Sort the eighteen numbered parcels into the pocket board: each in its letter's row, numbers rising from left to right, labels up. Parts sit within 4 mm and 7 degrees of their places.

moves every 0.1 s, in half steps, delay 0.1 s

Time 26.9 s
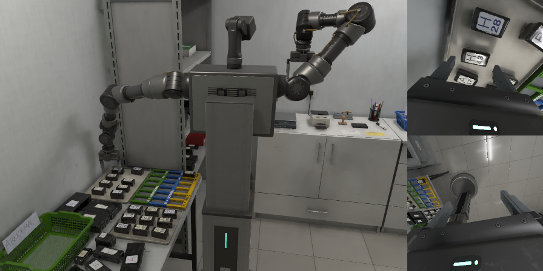C522 R620590654500600500599500483110e661518604 L363732682500600500600500493086e386611652

L499528503
L501538502
L500538500
L501532502
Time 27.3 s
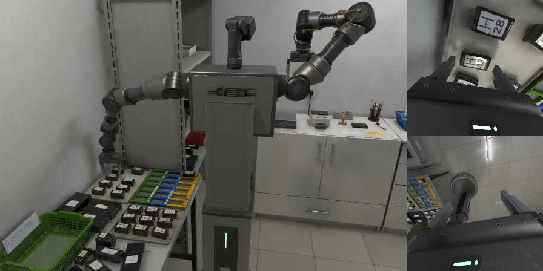C522 R620590654500600500599500483110e661518604 L363739682500600500600500494086e389617654

L500520500500500500482
L500510500
hold
L500502500
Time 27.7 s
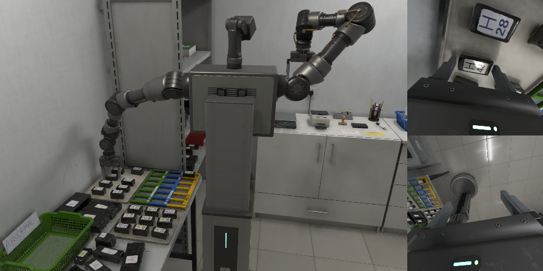C522 R620590654500600500599500483110e661518604 L363741682500600500600500494075e391620655

hold
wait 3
L500490500
L500478500
L502456499
